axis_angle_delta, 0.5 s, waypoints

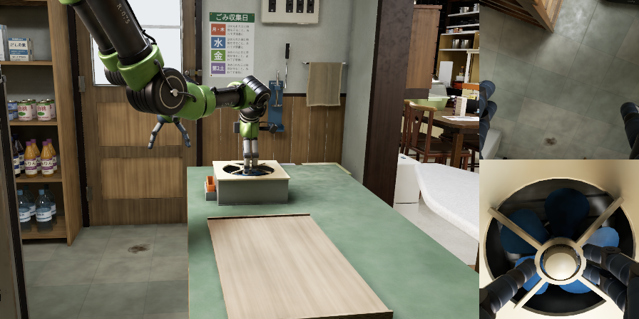R 573 109 90, -1 -2 -100, -24 -97 2, 45, tips 0 -31 145, 12 32 147, -12 31 147. L 442 594 67, 0 0 -100, -100 0 0, 126, tips 0 75 145, 12 -74 147, -12 -74 147. Base. Camera 65 -1089 427, 36 90 -24, 93 -37 2

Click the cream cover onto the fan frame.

right position: 0.0 -0.1 1.5; gripper: 6.6; thumb: 0.0 -1.4 0.0; index: 0.0 1.4 0.0; middle: 0.0 1.4 0.0
left position: 0.0 0.0 0.0; rotation: 0.88 -0.48 0.03 0.1
base: 0.0 0.0 0.0
